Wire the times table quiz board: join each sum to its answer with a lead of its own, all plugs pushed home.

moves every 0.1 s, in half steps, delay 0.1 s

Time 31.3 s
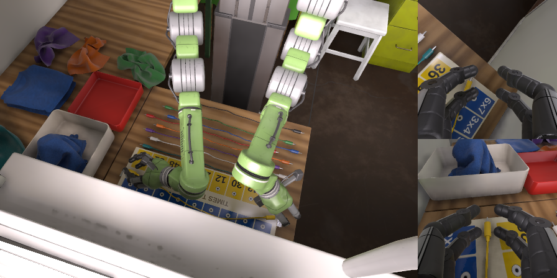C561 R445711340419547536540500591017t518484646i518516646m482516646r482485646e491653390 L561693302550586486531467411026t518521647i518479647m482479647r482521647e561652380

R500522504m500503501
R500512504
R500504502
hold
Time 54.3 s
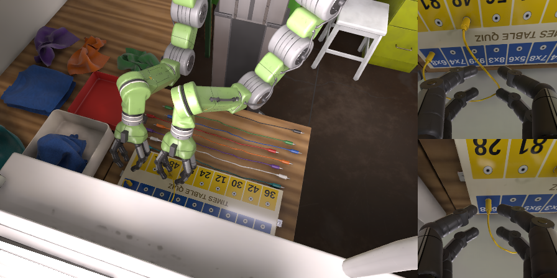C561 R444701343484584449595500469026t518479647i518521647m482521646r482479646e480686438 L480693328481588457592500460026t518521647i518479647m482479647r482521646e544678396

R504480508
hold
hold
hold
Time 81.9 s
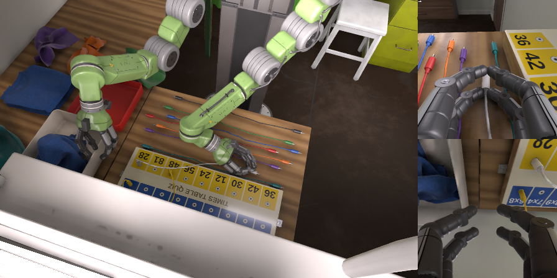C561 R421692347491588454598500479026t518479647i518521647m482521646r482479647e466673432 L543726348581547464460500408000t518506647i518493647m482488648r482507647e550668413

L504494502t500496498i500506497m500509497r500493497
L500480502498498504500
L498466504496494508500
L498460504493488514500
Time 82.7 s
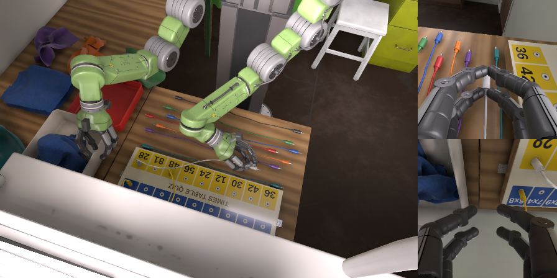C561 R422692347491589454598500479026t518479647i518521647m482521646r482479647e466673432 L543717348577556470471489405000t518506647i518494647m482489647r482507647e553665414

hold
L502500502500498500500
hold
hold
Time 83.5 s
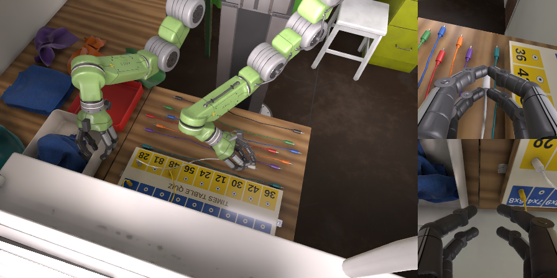C561 R422693347490588454598500480026t518479647i518521647m482521646r482479647e467673432 L540715348574561473478483404000t518506647i518494647m482489647r482507647e553663414

L460458494482468539500
L458458495481466543500
L457458493481466545500
L456460495481468545500
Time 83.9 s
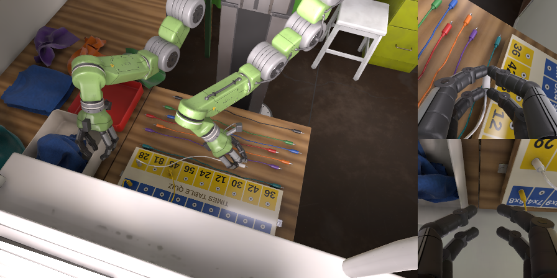C561 R422693347490588454598500480026t518479647i518521647m482521646r482479647e467674432 L531707347559577478507468405000t518506647i518494647m482489647r482507647e552660411

L456460495481468543500e500490492
L452460495483466543500e498488494
L441464492483466543500
L427472488481468543500
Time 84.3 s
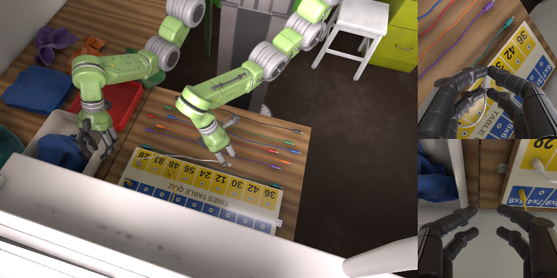C561 R422693347490588454598500480026t518479647i518521647m482521646r482479647e467673432 L520699345538590479540463416000t518506647i518494647m482489647r482507647e553658410

L413476485481468543500
L401482484481468545500
L395484482481468545500
L393484481479468545500
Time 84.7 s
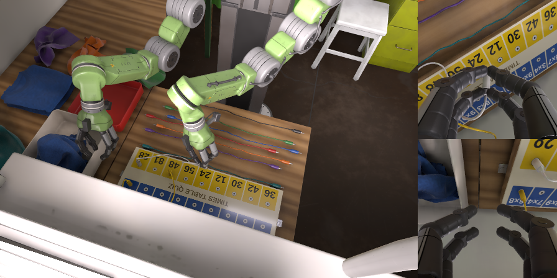C561 R422693347490588454598500480026t518479647i518521647m482521646r482479647e467674432 L500695341516595472568469434000t518506647i518494647m482489647r482507647e547661407

L393484481479468545500
L393488483481468545500
L397498482482472541500
R502498502 L405512482484476535500
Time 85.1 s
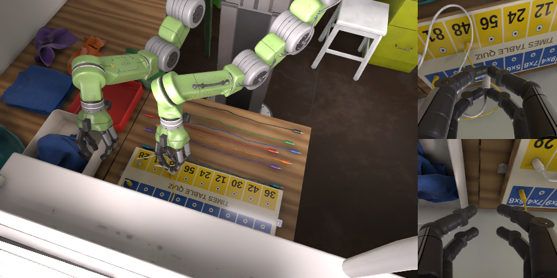C561 R422693347490588454598500480026t518479647i518521647m482521646r482479647e467674432 L477693337496592461588485456000t518506647i518494647m482489647r482507647e539662405

L415528485486482527500
L427544488489488521500
L447552491493494514500
L468550494495496510500
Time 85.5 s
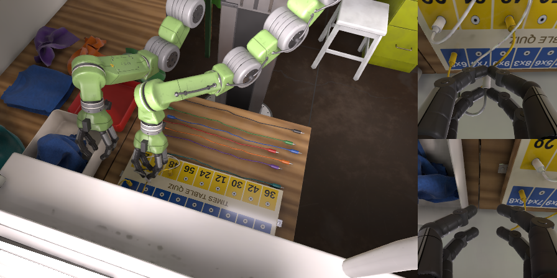C561 R422693347490588454598500480026t518479647i518521647m482521646r482479647e467674432 L460700333487587452595497468000t518506647i518494647m482489647r482507647e532660405

L486540499
L498528500
L504514502
hold
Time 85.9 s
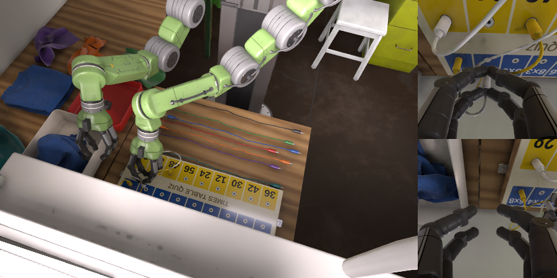C561 R422693347490588454598500480026t518479647i518521647m482521646r482479647e467674432 L456707332485586451595500470000t518506647i518494647m482489647r482507647e531659405

hold
hold
L502488502
L502472502
L502450502
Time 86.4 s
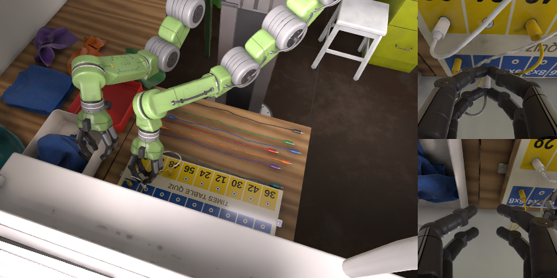C561 R422693347490588454598500480026t518479647i518521647m482521646r482479647e467674432 L457707332484586451595500469000t518506647i518494647m482489647r482507647e531660405

L502436502
L500428500
L500428500
L502444502
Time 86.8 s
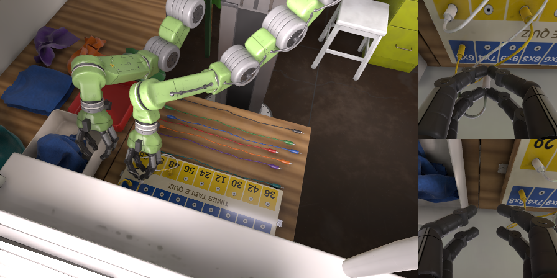C561 R422693347490588454598500480026t518479647i518521647m482521646r482479647e467674432 L456695332484585450595500469000t518506647i518494647m482489647r482507647e530657404

L502460502
L502478502
hold
hold
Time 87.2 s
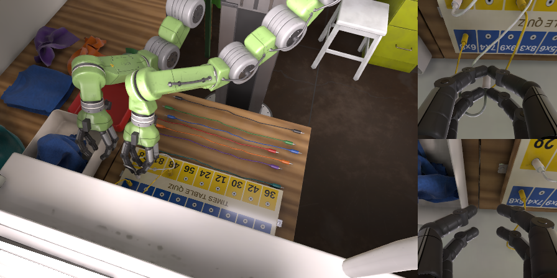C561 R422693347490588454598500480026t518479647i518521647m482521646r482479647e467674432 L456686332484585451595500469000t518506647i518494647m482489647r482507647e529654404

hold
hold
hold
hold
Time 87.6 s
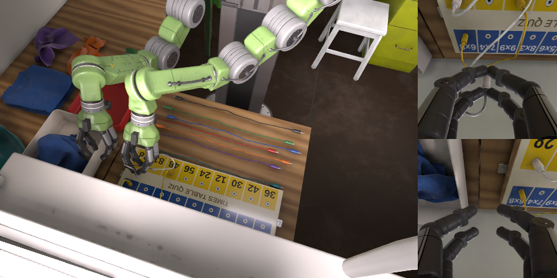C561 R422693347490588454598500480026t518479647i518521647m482521646r482479647e467674432 L456686332484586451595500469000t518506647i518494647m482489647r482507647e529654404

hold
hold
hold
hold
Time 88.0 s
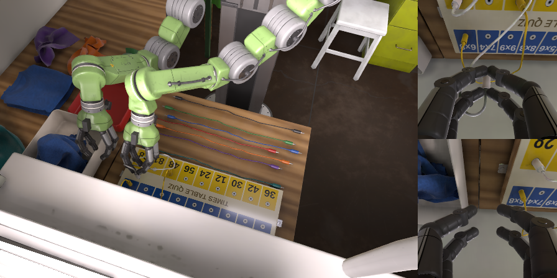C561 R422693347490588454598500480026t518479647i518521647m482521646r482479647e467674432 L456686332484586451595500469000t518506647i518494647m482489647r482507647e529654404

hold
hold
hold
L504506502
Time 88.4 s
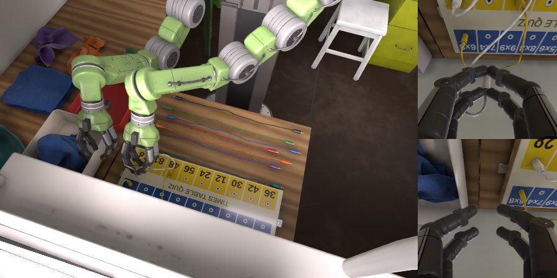C561 R422693347490588454598500480026t518479647i518521647m482521646r482479647e467674432 L456686332484586451595500469000t518506647i518494647m482489647r482507647e529654404

L504518502
L504534502
L502544502
L502550502500500502500
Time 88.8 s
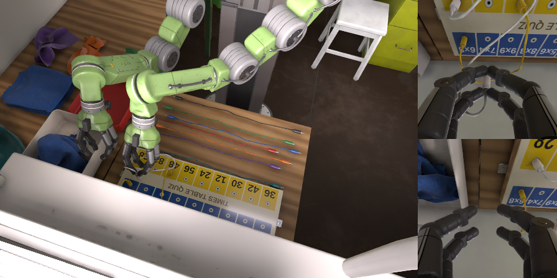C561 R422693347490588454598500480026t518479647i518521647m482521646r482479647e467674432 L456690332485586451595499469000t518506647i518494647m482489647r482507647e529655404

L502552502
L504550502
L504548502
L502538502
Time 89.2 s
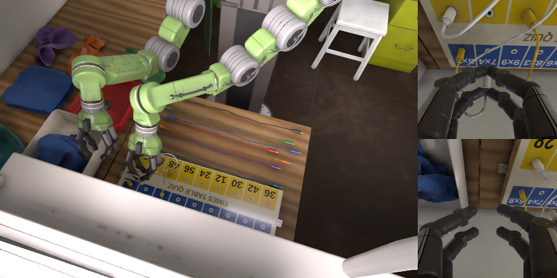C561 R422693347490588454598500480026t518479647i518521647m482521646r482479647e467674432 L456701332484586451595500469000t518506647i518494647m482489647r482507647e531658405

L502526502
L502510502
hold
hold
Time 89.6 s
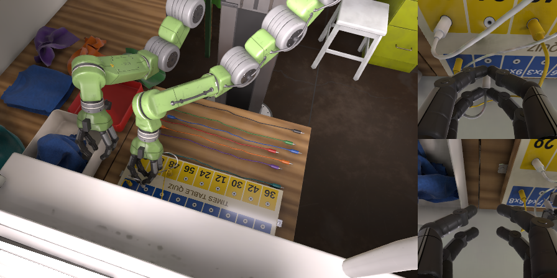C561 R422693347490588454598500480026t518479647i518521647m482521646r482479647e467674432 L456707332484586451595500469000t518506647i518494647m482489647r482507647e531660405

L504498502
L504500502
L504504502
L504508500
L504514500500500502500
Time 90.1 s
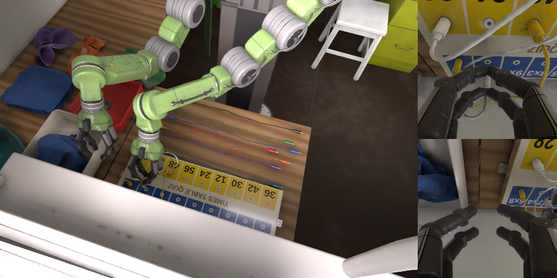C561 R422693347490588454598500480026t518479647i518521647m482521646r482479647e467674432 L456708332484586451595500469000t518506647i518494647m482489647r482507647e531660405

L504518500
L504520502
L504516502
L504512502
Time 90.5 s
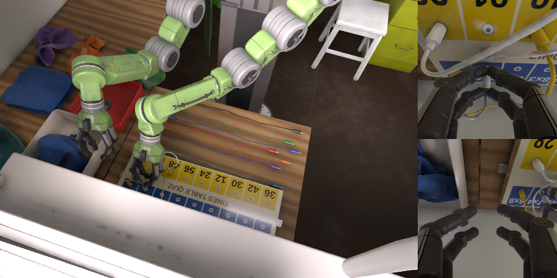C561 R422693347490588454598500480026t518479647i518521647m482521646r482479647e467674432 L457712332483585451595501469000t518506647i518494647m482489647r482507647e532661405

L504508502
L504506502
hold
hold
L504510502
